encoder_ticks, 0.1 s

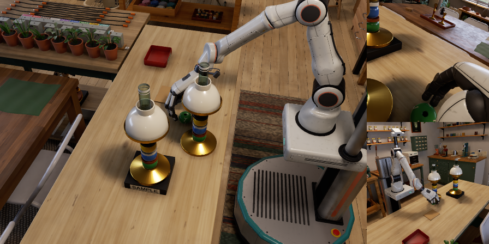R joints 9 20 115 52 41 -82, 621 70 32, -12 30 -95, 94 34 -1, 64, tips 21 25 176, 34 110 178, 9 109 178, -14 57 94, -30 56 84. Torso joints 439. Base. Camera 459 1119 1052, 11 -70 -71, -98 -18 2
2145,2271,3352,2639,2510,1116,64,21,25,176,34,110,178,9,109,178,-14,57,94,-30,56,84,439,0,0,2048

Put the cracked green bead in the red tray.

2144,2274,3355,2650,2504,1106,55,21,29,176,34,106,178,9,105,178,-14,56,94,-29,56,84,439,0,0,2048
